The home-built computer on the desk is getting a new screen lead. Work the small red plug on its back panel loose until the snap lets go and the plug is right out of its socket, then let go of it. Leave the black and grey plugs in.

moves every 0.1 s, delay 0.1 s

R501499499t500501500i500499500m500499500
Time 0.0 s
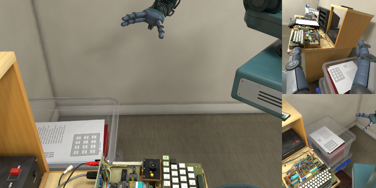C535 R499575447464507407409475533106t500437622i510562623m490562623e545529468

R500499495502500497500t500509500i500491500m500491500
R498500488505501493500t500512500i500488500m500488500
R496500480507501488500t500511500i500489500m500489500
R494500476509502485500t500509499i500490499m500490499
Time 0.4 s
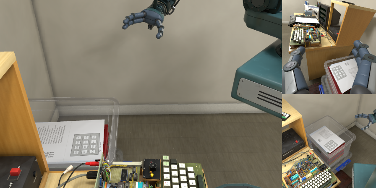C535 R498575443464514408408480533092t500446623i510553624m490553624e545526466

R493500474510503484500t500507499i500490499m500490499
R493501473510503484500t500506500i500489500m500489500
R494501472509504484500t500506500i500488500m500488500
R493501472509505484500t500507500i500488500m500488500
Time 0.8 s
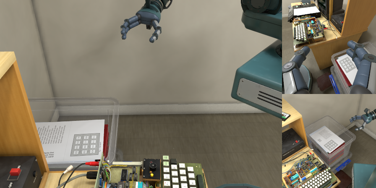C535 R495577432466536413407498536072t500454622i510541623m490541623e543514457

R493502471509505484500t500507500i500488500m500488500
R493502471509506484500t500508500i500495500m500495500
R492502470509507484500t500508500i500495500m500495500
R492503470508508485500t500508500
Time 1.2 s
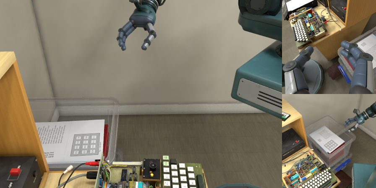C535 R492578419470555422412515545053t500463622i510530623m490530623e541504444

R492504469508509485500t500499500i500499500m500499500
R492504468508509485500t500511498i500489498m500489498
R492505467507510486500t500504500i500499500m500499500
R492506467507511486500t500511498i500493499m500493499
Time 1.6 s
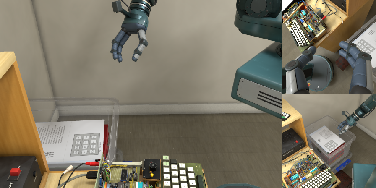C535 R488580406475570434423527558040t500470622i510524623m490524623e539499430

R491507466507512486500t500500501i500504501m500504501
R490508465506512487500
R491509465505513488500t500497501
R491511465505514488500
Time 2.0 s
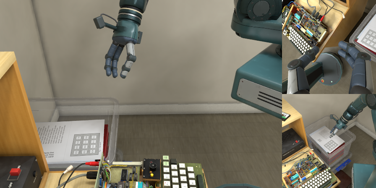C535 R483584391479581445441535573039t500473622i510526623m490526623e536497417

R491513464504515488500
R490515464504516489500
R490518465503516490500
R490520465502516490500
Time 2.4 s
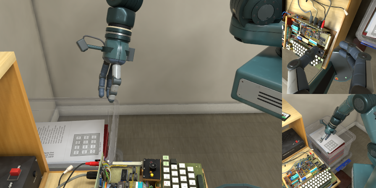C535 R479591375483588455466538586041t500472622i510527623m490527623e530499404

R491523467501517491500
R492526471500517492500
R494525477499515493500
R496522485499511495500
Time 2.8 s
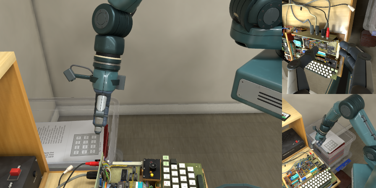C535 R475602362485590460493539592041t500472622i510527623m490527623e521505391

R498514492499507498500
hold
hold
R502499500500500500500
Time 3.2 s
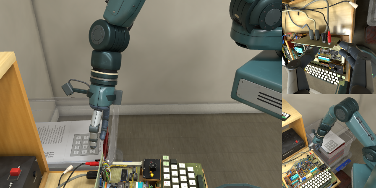C535 R473607358485591460502540591041t500472622i510527623m490527623e518510388

hold
Rt500501500i500499500m500499500
R500505497t500505500i500495500m500495500
R497515494
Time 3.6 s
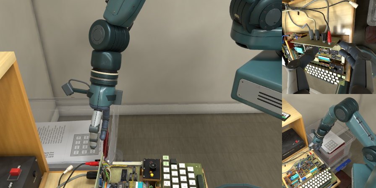C535 R473607358485591460503540591040t500472622i510527623m490527623e518510388

R496521491t500505500i500495500m500495500
R497521491t500505500i500495500m500495500
R498518492t500505500i500495500m500495500
R499514494t500505500i500495500m500495500
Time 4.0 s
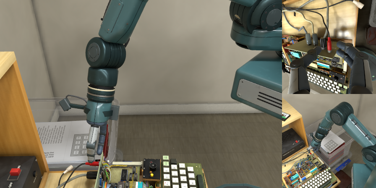C535 R471616355485591460503540591028t500478622i510521623m490521623e514517385

R500509496t500505500i500495500m500495500
R500505497t500505500i500495500m500495500
R501503498t500505500i500495500m500495500
Rt500505500i500494500m500494500
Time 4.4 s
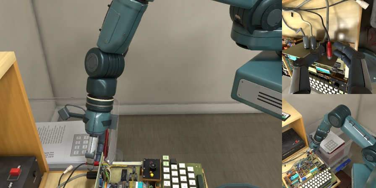C535 R471620353485591460502540591017t500484622i510515623m490515623e512521383

Rt500505500i500494500m500494500
Rt500505500i500494500m500494500
Rt500505500i500494500m500499500
Ri500499499m500500499
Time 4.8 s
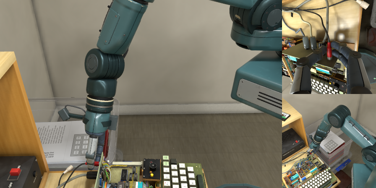C535 R471621353485591460502540591007t500489623i510510624m490511624e511521383

Rt500517491i500486493m500484493
Rt500530477i500474484m500472484
Rt500537467i500466477m500465477
Rt500535468
Rt500534469
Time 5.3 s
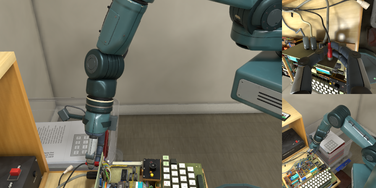C535 R471621352485591460502540591002t500493621i510509623m490510623e511521383

Rt500534470
Ri500466477
R500499502
R498501503
R494502504
R491504505
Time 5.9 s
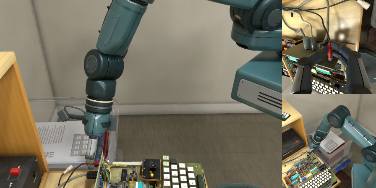C535 R470621352485591460502541591001t500493621i510509623m490509623e511522383

R488506506t500535469i500468478
R490505505
R495502502
hold
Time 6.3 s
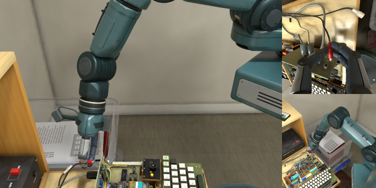C535 R466623354485591460503541591000t500494620i510509623m490508623e509526384

hold
hold
Rt500533471i500467478m500468478
hold
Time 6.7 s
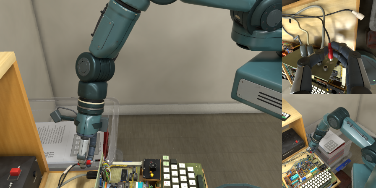C535 R465623354485591460502540591000t500494620i510509623m490508623e509526384

R503498500
hold
R503499501
hold
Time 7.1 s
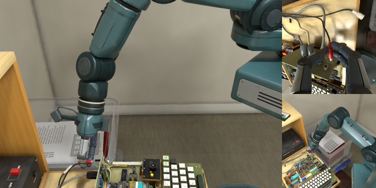C535 R465623354485591460502540591000t500494620i510509623m490508623e509526384

R502499500
hold
R500503501
R497508504
R495514505
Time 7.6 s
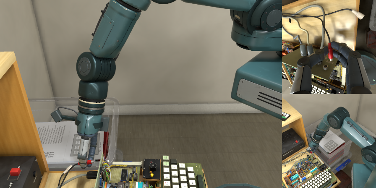C535 R465624355485591460502540591000t500494620i510509623m490508623e509526384

R496519505
R498521503
R500521502
R501518501
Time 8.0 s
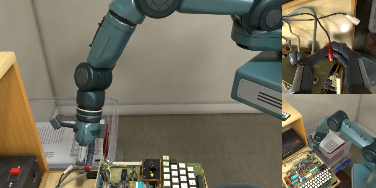C535 R463632356485591460503540591000t500494620i510509623m490508623e507534385

R501513500
R502508500
hold
hold
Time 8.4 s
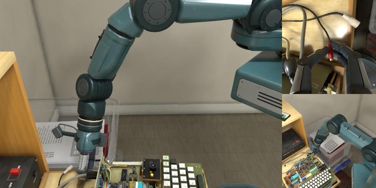C535 R463638357485591460503541591000t500494620i510509623m490508623e506540385

Rt500532473i500468479m500469479
Rt500517490i500483492m500484492
Rt500499500i500500501m500500501
Rt500498500i500501500m500502500
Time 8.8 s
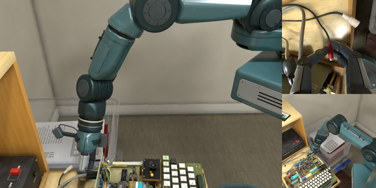C535 R463638357485591460502540591001t500494620i510510623m490509623e506540385

Rt500498500i500502500m500503500
Rt500497500i500503499m500503499
Rt500490501i500509499m500509499
Rt500487501
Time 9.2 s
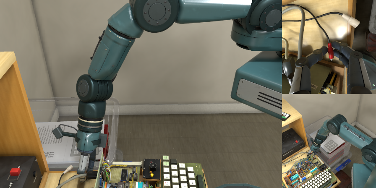C535 R463638357485591460502540591008t500490620i510512623m490512623e506540385

Rt500487501i500506500m500506500
Rt500489501
Rt500491501
R502496499t500493501
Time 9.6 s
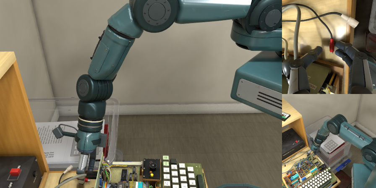C535 R463638357485591460503541591026t500479622i510519623m490519623e506540385

R502492500m500501500
R503483503
R504473508t500498501
R506464513
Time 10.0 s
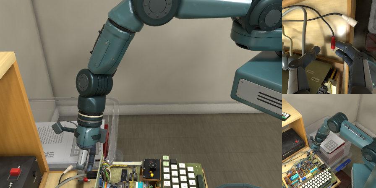C535 R463633358485591460502540591031t500474622i510519623m490520623e506537386

R506457515t500504500
R506454514t500505499
R506454513t500505499
R506460511
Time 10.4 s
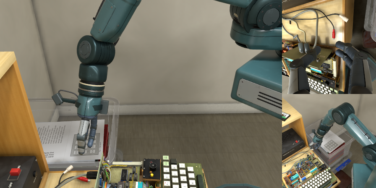C535 R465615364484590460502540591028t500477622i510519623m490520623e510521390

R505469509
R503481505
R502492502
hold
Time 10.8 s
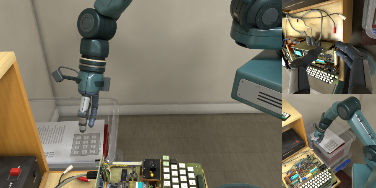C535 R466604367485591460503540591026t500479622i510519623m490520623e516512393

hold
hold
hold
hold
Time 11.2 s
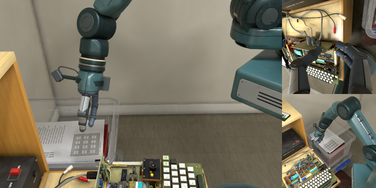C535 R466604367485591460503540591026t500479622i510519623m490520623e516512393

hold
hold
hold
hold
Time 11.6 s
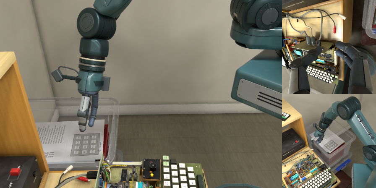C535 R466604367485591460502540591026t500479622i510519623m490520623e516512393

done
